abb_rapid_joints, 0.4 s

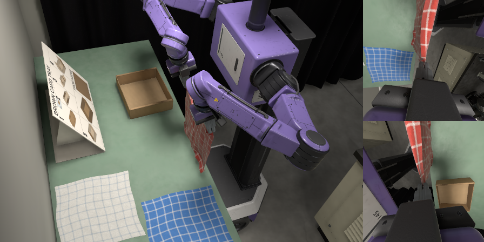R joints 106 19 91 110 -24 -109 37, 308 25 265, -26 0 -97, 97 0 -26, 2. L joints 128 76 70 133 -11 -133 17, 307 264 276, -26 0 -97, -97 0 26, 2. Torso joints 764. Base. Camera 706 937 1185, -26 -60 -75, -94 33 7
T_ROB_R: MoveAbsJ [105.6,18.7,90.9,110.1,-23.8,-109.4,37.0], vmax, fine, tool0;
T_ROB_R: g_MoveTo 2.3;
T_ROB_L: MoveAbsJ [128.1,76.3,69.7,132.6,-10.6,-132.6,16.7], vmax, fine, tool0;
T_ROB_L: g_MoveTo 2.3;
Set_torso [763.7];
Set_base [0.0,0.0,0.0];

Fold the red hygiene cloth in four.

T_ROB_R: MoveAbsJ [105.6,18.7,90.9,110.1,-23.7,-109.5,37.0], vmax, fine, tool0;
T_ROB_R: g_MoveTo 3.2;
T_ROB_L: MoveAbsJ [128.2,76.3,69.7,132.6,-10.6,-132.7,16.7], vmax, fine, tool0;
T_ROB_L: g_MoveTo 5.5;
